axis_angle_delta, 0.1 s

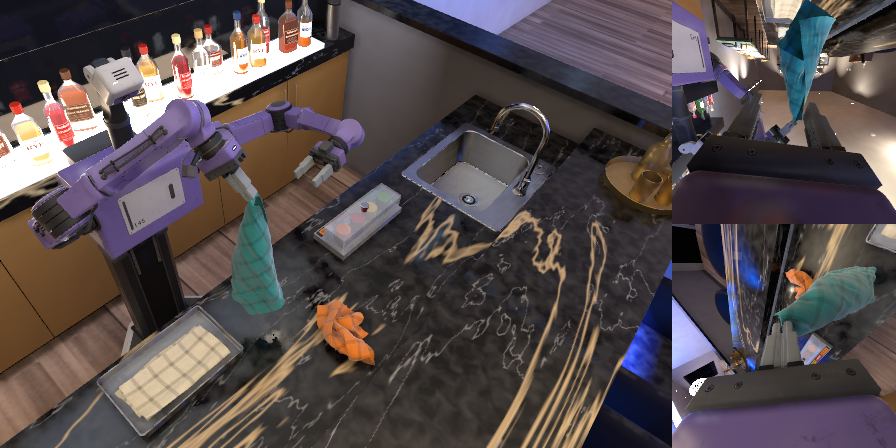R 504 51 500, 60 22 -77, -65 -42 -63, 2. L 446 315 346, 6 -98 -21, 99 3 15, 60. Base. Camera 1121 -455 1261, -40 55 -73, 75 65 8

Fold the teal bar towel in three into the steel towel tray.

right position: 0.0 0.0 0.0; rotation: 0.61 -0.06 -0.79 0.1; gripper: 0.1
left position: 0.0 0.0 0.0
base: 0.0 0.0 0.0
